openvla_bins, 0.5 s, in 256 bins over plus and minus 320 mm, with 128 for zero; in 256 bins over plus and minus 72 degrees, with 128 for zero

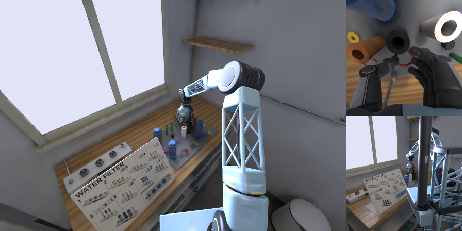R 97 58 1088, 2 76 64, -90 29 -32, 31, tips 0 -26 175, 30 22 177, 0 29 179, -30 23 177. Base. Camera 1636, 0 -77 -64

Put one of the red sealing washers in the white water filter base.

106 117 100 128 125 126 28 128 128 128 128 128 128 128 128 128 128 128 128 128 128 128
